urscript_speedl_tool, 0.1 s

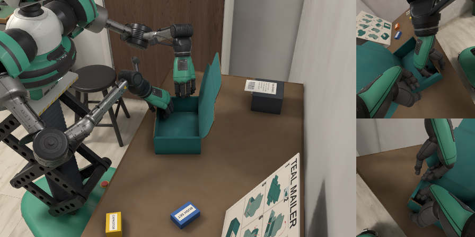R -89 830 1088, -13 95 29, 99 10 11, 21, tips 15 29 124, 22 63 125, 4 66 125, -12 66 122, -27 68 109. L -10 775 1117, 1 98 19, -2 -19 98, 9, tips 15 -33 124, 21 -57 123, 4 -58 124, -13 -61 122, -27 -63 109. Base. Camera 861, -1 63 78, 100 2 0

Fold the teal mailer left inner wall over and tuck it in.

speedl(in_tool([-0.026, -0.008, -0.017, 0.00, 0.00, 0.09]), a=5) # right
rq_move(202) # right
set_thumb([0.000, 0.000, 0.000]) # right
set_index([0.000, 0.000, 0.000]) # right
set_middle([0.000, 0.000, 0.000]) # right
set_ring([0.000, 0.000, 0.000]) # right
set_little([0.000, 0.000, 0.000]) # right
speedl(in_tool([0.000, 0.008, -0.037, 0.00, 0.00, 0.00]), a=5) # left
rq_move(147) # left
set_thumb([0.000, 0.000, 0.000]) # left
set_index([0.000, 0.000, 0.000]) # left
set_middle([-0.010, -0.005, 0.002]) # left
set_ring([0.000, 0.000, 0.000]) # left
set_little([0.000, 0.000, 0.000]) # left
set_base([0.000, 0.000, 0.00])
